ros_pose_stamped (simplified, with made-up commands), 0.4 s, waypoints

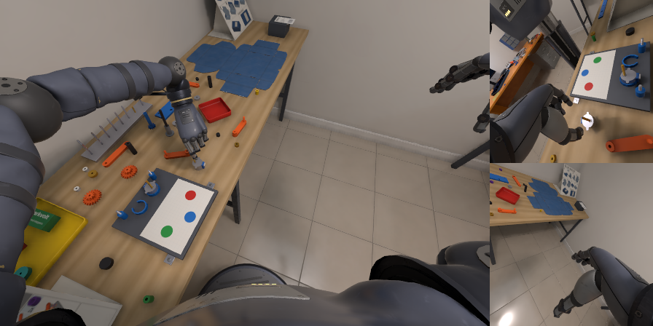R 379 -479 1128, 0 0 -100, 100 0 0, 96, tips 15 -12 123, 21 106 124, 4 106 125, -13 107 122, -28 104 102. L 526 100 903, 0 0 -100, 97 26 0, 32, tips 15 -14 124, 15 -79 126, 7 -43 74, -10 -41 66, -22 -39 60. Base. Camera 121 -10 1395, 55 -8 -83, -14 -99 0
right_pose: {position: {x: 0.3790, y: -0.4787, z: 1.1283}, orientation: {x: -0.707, y: -0.707, z: 0.000, w: 0.001}}
right_gripper: {position: 0.0960}
right_thumb: {thumb_x: 0.0149, thumb_y: -0.0121, thumb_z: 0.1231}
right_index: {index_x: 0.0211, index_y: 0.1056, index_z: 0.1242}
right_middle: {middle_x: 0.0039, middle_y: 0.1063, middle_z: 0.1253}
right_ring: {ring_x: -0.0125, ring_y: 0.1067, ring_z: 0.1216}
right_little: {little_x: -0.0282, little_y: 0.1044, little_z: 0.1022}
left_pose: {position: {x: 0.5256, y: 0.1001, z: 0.9033}, orientation: {x: 0.610, y: 0.792, z: 0.000, w: 0.001}}
left_gripper: {position: 0.0319}
left_thumb: {thumb_x: 0.0152, thumb_y: -0.0144, thumb_z: 0.1243}
left_index: {index_x: 0.0149, index_y: -0.0792, index_z: 0.1255}
left_middle: {middle_x: 0.0065, middle_y: -0.0434, middle_z: 0.0742}
left_ring: {ring_x: -0.0101, ring_y: -0.0406, ring_z: 0.0655}
left_little: {little_x: -0.0217, little_y: -0.0386, little_z: 0.0597}
base: {forward: 0.0000, left: 0.0000, turn_left: 0.000}

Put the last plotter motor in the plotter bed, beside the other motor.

right_thumb: {thumb_x: 0.0149, thumb_y: -0.0120, thumb_z: 0.1231}
left_pose: {position: {x: 0.5264, y: 0.0994, z: 0.8271}, orientation: {x: 0.606, y: 0.795, z: 0.000, w: 0.000}}
left_gripper: {position: 0.0322}
left_thumb: {thumb_x: 0.0153, thumb_y: -0.0147, thumb_z: 0.1243}
left_index: {index_x: 0.0149, index_y: -0.0794, index_z: 0.1256}
left_middle: {middle_x: 0.0065, middle_y: -0.0433, middle_z: 0.0736}
left_ring: {ring_x: -0.0101, ring_y: -0.0407, ring_z: 0.0656}
left_little: {little_x: -0.0214, little_y: -0.0386, little_z: 0.0597}
